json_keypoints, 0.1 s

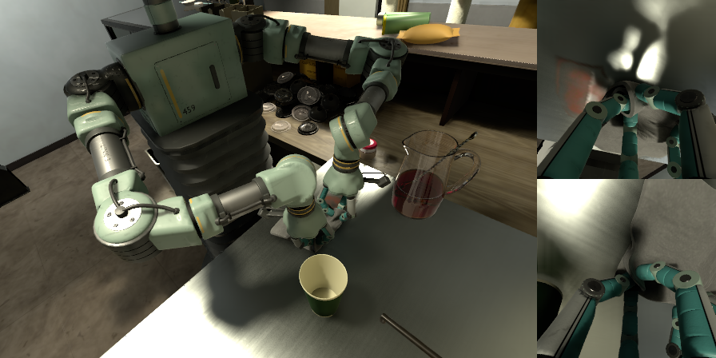R 471 22 942, -2 11 -99, -17 98 11, 14, tips 0 5 143, 16 12 144, -14 15 144. L 455 142 942, 1 -11 -99, 94 -35 5, 14, tips 0 20 144, -6 2 143, -18 -5 143. Camera 769 -218 1519, -65 35 -68, 59 79 -15
{"right": {"points": [473.3, 8.6, 1061.0, 474.3, 5.3, 939.8, 468.6, 38.7, 943.7], "thumb": [0.0, 4.8, 143.4], "index": [15.9, 11.8, 144.2], "middle": [-14.1, 14.9, 143.9]}, "left": {"points": [453.7, 155.7, 1061.1, 471.5, 136.0, 942.8, 439.4, 147.9, 941.0], "thumb": [0.0, 19.8, 144.4], "index": [-6.4, 2.2, 142.7], "middle": [-18.4, -4.5, 143.5]}}

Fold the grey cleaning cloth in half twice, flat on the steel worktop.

{"right": {"points": [467.2, 7.8, 1060.7, 468.6, 3.2, 939.4, 462.6, 38.7, 943.4], "thumb": [0.0, 25.0, 127.5], "index": [-10.7, -5.7, 125.1], "middle": [8.3, -4.8, 126.2]}, "left": {"points": [449.2, 154.4, 1061.8, 466.8, 134.5, 943.3, 431.9, 147.4, 941.8], "thumb": [0.0, -2.4, 132.2], "index": [-30.6, 17.1, 116.6], "middle": [10.4, 5.6, 125.3]}}
